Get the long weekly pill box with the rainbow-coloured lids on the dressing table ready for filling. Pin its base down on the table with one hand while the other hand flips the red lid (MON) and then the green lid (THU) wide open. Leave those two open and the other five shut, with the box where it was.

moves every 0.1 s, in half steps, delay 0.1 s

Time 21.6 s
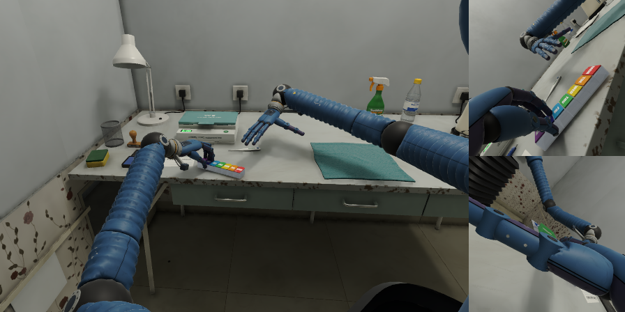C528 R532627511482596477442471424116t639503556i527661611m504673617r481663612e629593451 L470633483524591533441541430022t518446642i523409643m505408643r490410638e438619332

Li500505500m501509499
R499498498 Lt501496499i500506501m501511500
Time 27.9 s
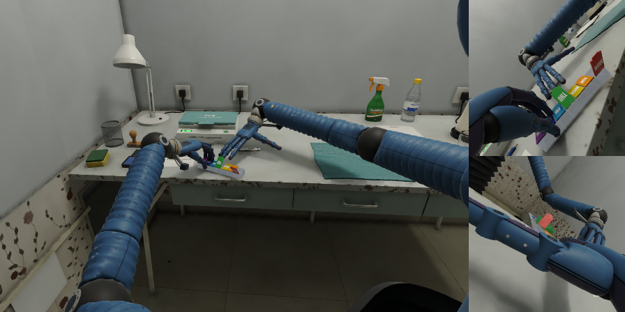C528 R510640510482596477441471425116t639503556i527661611m504676613r481663612e611598451 L470633483524591533441541430023t519448642i524411643m506410643r490410638e438619332

R479486458
R481492465
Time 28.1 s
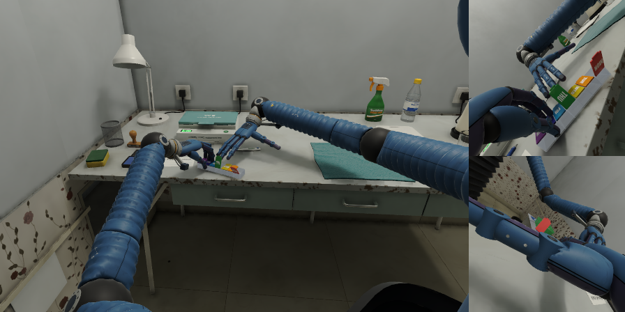C528 R508638505482596477441471425116t639503556i527661611m504673617r481663612e614598450 L470633483524591533441541430023t519448642i524411643m506410643r490410638e438619332

R484496470
R490498478m500500499
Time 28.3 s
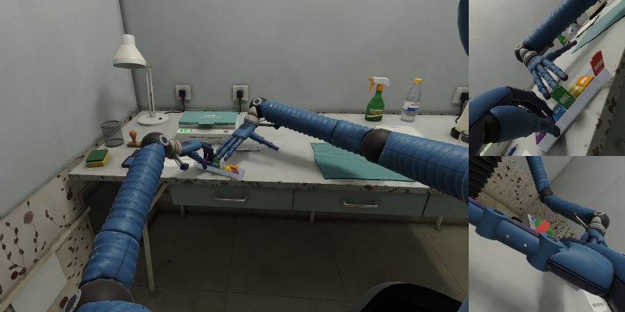C528 R506637501482596477441471425116t639503556i527661611m504673618r481663612e615599450 L470633483524591533441541430023t519448642i524411643m506410643r490410638e438619332

R494500486
R502496501m500500499
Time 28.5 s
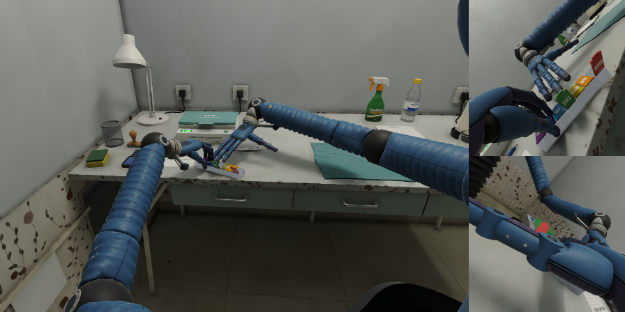C528 R505637499482596477441471425116t639503556i527661611m504673618r481663612e616600450 L470633483524591533441541430023t519448642i524411643m506410643r490410638e438619332

R509488517
R521484535m500500501
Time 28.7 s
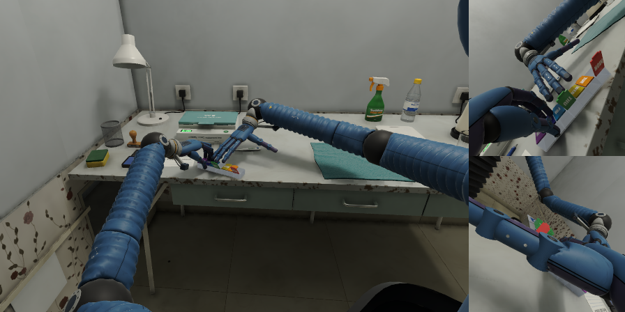C528 R505637498482596477441471425116t639503556i527661611m504672617r481663612e616600450 L470633483524591533441541430023t519448642i524411643m506410643r490410638e438619332

R531486551
R535486556
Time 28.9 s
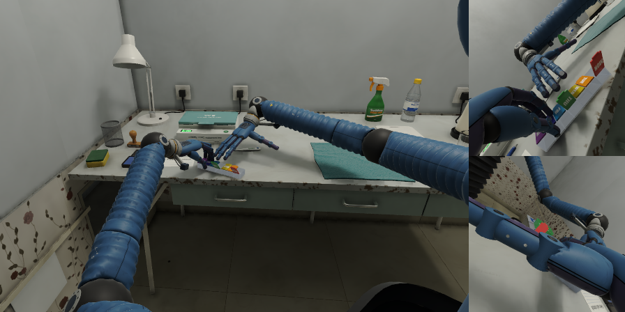C528 R507635502482596477441471425116t639503556i527661611m504673617r481663612e615598450 L470633483524591533441541430023t519448642i524411643m506410643r490410638e438619332

R533480551
R526478537
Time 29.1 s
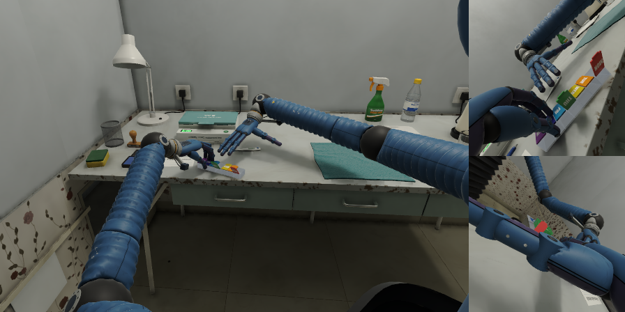C528 R510635507482596477441470425116t639503556i527661611m504673617r481663612e613596451 L470633483524591533441541430023t519448642i524411643m506410643r490410638e438619332

R520478525m500500499
R513484512
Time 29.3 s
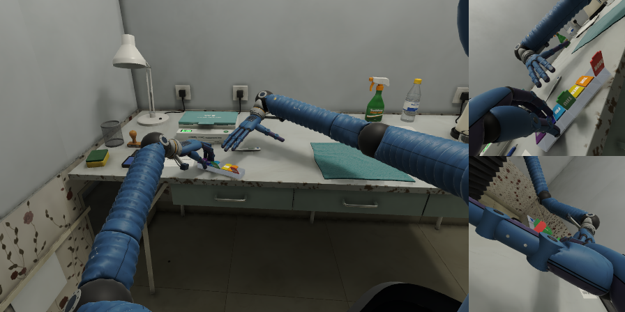C528 R513633512481595477441470425116t639503556i527661611m504673618r481663612e611594452 L470633483524591533441541430023t519448642i524411643m506410643r490410638e438619332

R505490504
hold
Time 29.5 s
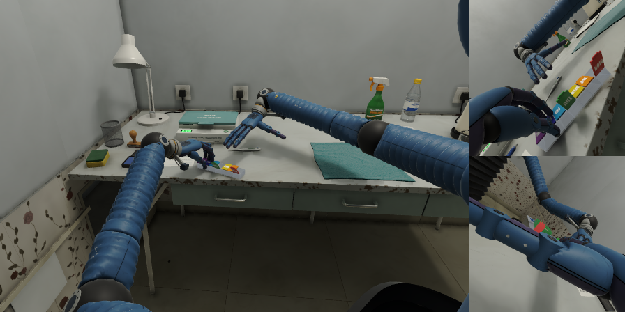C528 R515631515482596477441470425116t639503556i527661611m504672617r481663612e611592452 L470633483524591533441541430023t519448642i524411643m506410643r490410638e438619332

hold
Rm500500501
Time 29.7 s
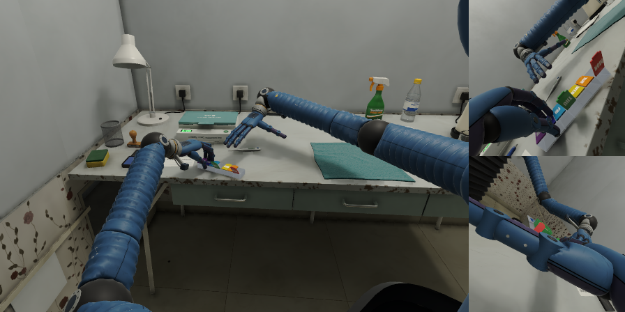C528 R515630515482596477441471425116t639503556i527661611m504673617r481663612e611592452 L470633483524591533441541430023t519448642i524411643m506410643r490410638e438619332

hold
R505494497 L502520499t496546500i499523498m500520499r500516500
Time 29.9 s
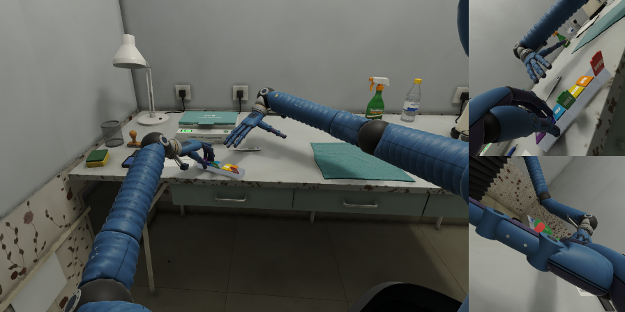C528 R515630515482596477441471425116t639503556i527661611m504673617r481663612e611592452 L470633483524591533441541430023t519448642i524411643m506410643r490410638e438619332

R515486492 L502510499t496553499
R525478485m500500499 L501500498t496551496i499521497m499521498r500509500
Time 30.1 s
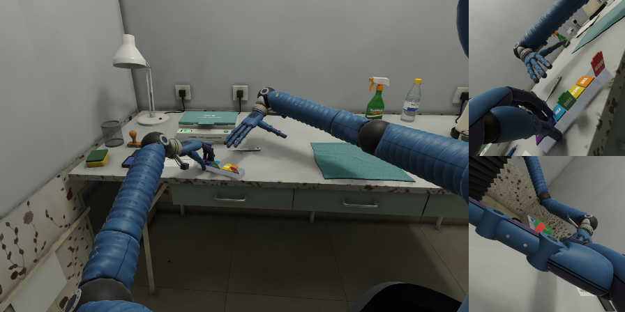C528 R516630515482596477441471425116t639503556i527661611m504673618r481663612e611592452 L470633483524591533441541430029t518455644i523412643m506411643r490414638e438619332

R535470479 L496492493t499530496i499511498m499511498r500496500
R540464477m500500499 L491482489t499525494i500500499m499500499r500491500
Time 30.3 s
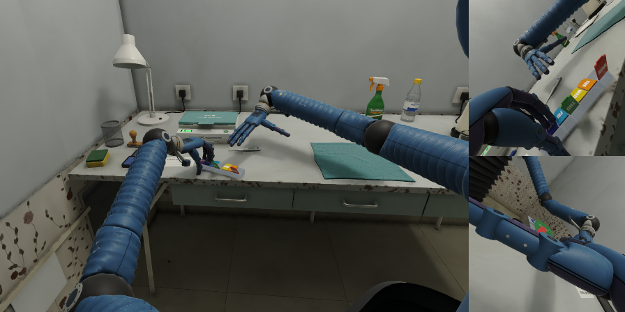C528 R519628513482596477441471425116t639503556i527661611m504672618r481663612e616592452 L471631483523592531441539429050t515493644i523428641m506428642r490424638e438618333

R539462474 L484464483t500523494i500490501m500495501r500489500e485476500
R543462475 L483442472t500519494i500483501m500484501r500491500
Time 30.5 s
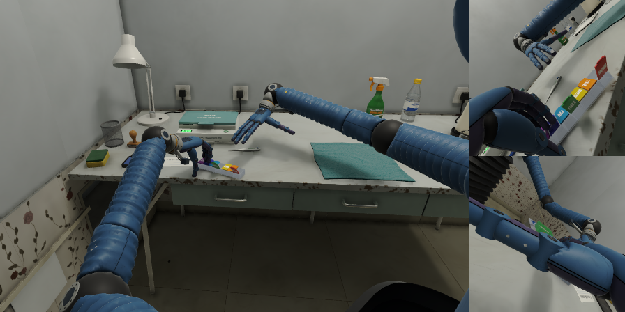C528 R523624511482596477441471425116t639503556i527661611m504672617r481663612e622592452 L470629482522593530441537429064t515507641i523428641m505427641r490417638e437617333

R545464476 L480430454t500501500i500486501m501485501
R546466478 L476430441t500491502i500491500
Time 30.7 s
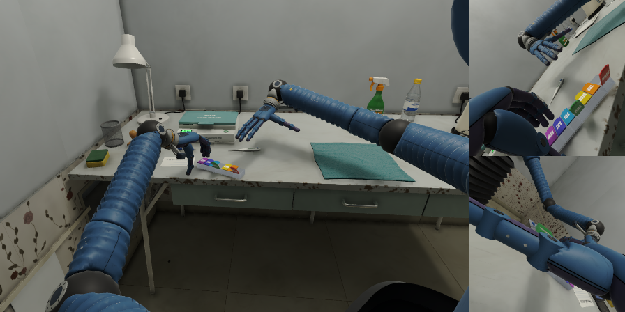C528 R528621509482596478441471425116t639503556i527661611m504672617r481663612e628592452 L467623479521593530440537429086t515518638i523416642m506418642r489411638e434614331

R542466477 L472432433t500489503m500496500
R542466477 L473436429
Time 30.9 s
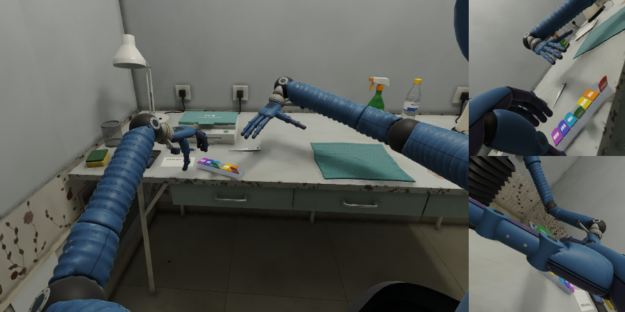C528 R533617507482596478441471425116t639503556i527661611m504672617r481663612e634591451 L465616473521593530440537429084t515510641i523411642m506412642r489410638e429612327

R542466477 L472438427m500499500
R542468479 L473442429e463484458
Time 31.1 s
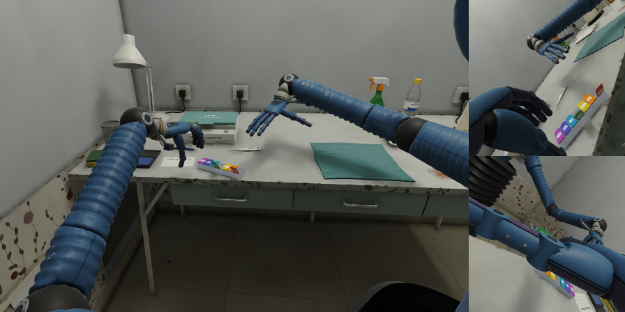C528 R537614504482596478441471425116t639503556i527661611m504672617r481663612e640590451 L462609465521593530440537429081t515507641i523411642m506411642r489410638e425611322

R537470482 L477448439
R528476483 L482458449
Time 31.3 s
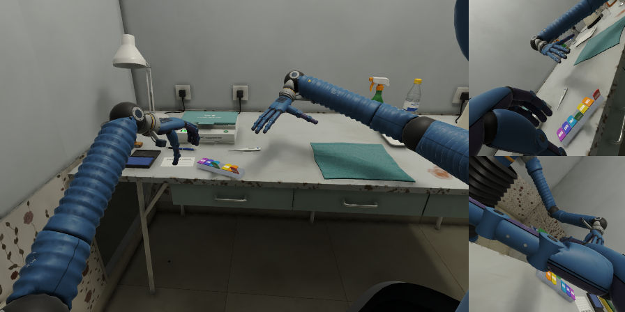C528 R541611502482596478441471425116t639503556i527661611m504672617r481663612e645590450 L459603458521593530440537429081t515507641i523410642m506411642r489410638e420609316

R522482488 L486470462
R513488491 L490480476
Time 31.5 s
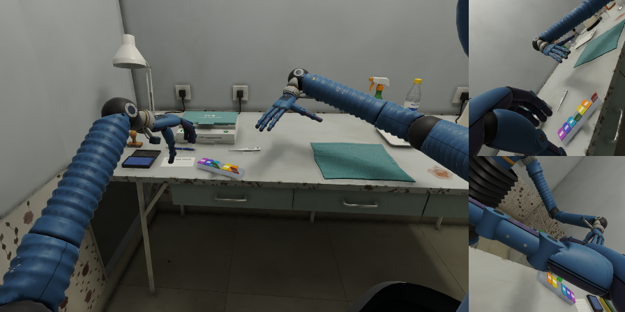C528 R544609501482596477441471425116t639503556i527661611m504672617r481663612e649589449 L458599453521593530440537429081t515507641i523410642m506411642r489410638e417608313

hold
hold
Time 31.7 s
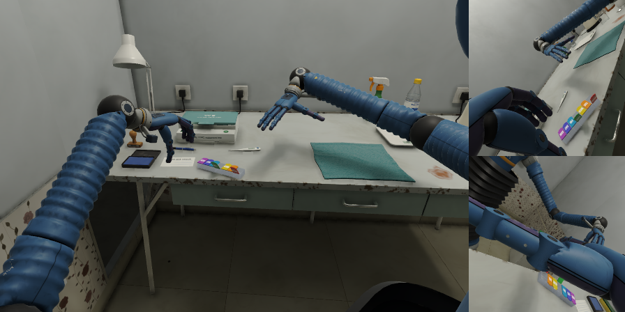C528 R545608501482596477441471425116t639503556i527661611m504672617r481663612e650588449 L457598452521593530440537429081t515507641i523410642m506411642r489410638e416607311

hold
hold
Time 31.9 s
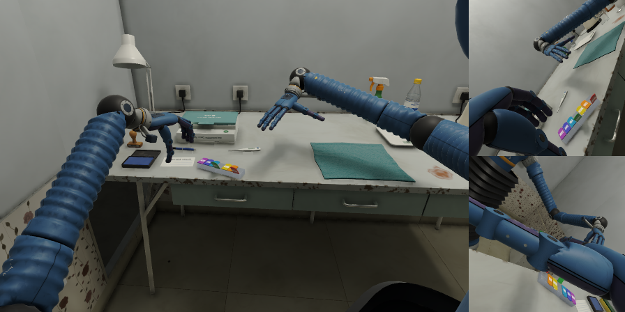C528 R545608501482596477441471425116t639503556i527661611m504672617r481663612e650588449 L457598452521593530440537429081t515507641i523410642m506411642r489410638e416607311

hold
hold
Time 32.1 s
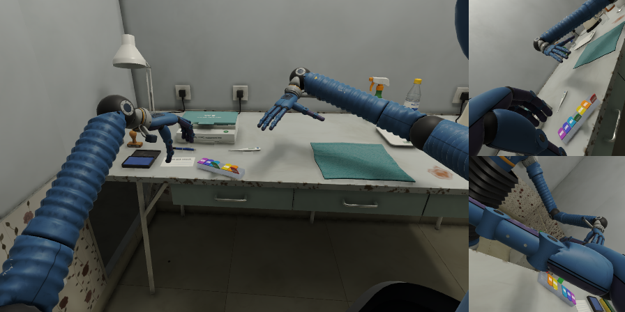C528 R545608501482596477441471425116t639503556i527661611m504672617r481663612e650588449 L457598452522593530440537429081t515507641i523410642m506411642r489410638e416607311

hold
hold
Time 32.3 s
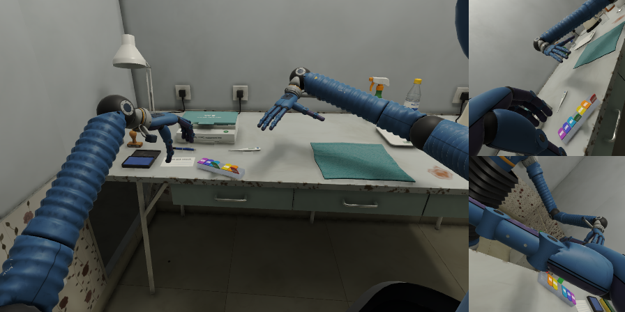C528 R545608501482596477441471425116t639503556i527661611m504672617r481663612e650588449 L457598452522593530440537429081t515507641i523410642m506411642r489410638e416607311

hold
hold
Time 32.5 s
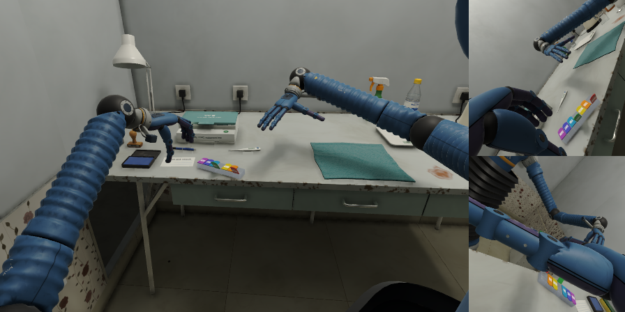C528 R545608501482596477441471425116t639503556i527661611m504672617r481663612e650588449 L457598452522593530440537429081t515507641i523410642m506411642r489410638e416607311

done
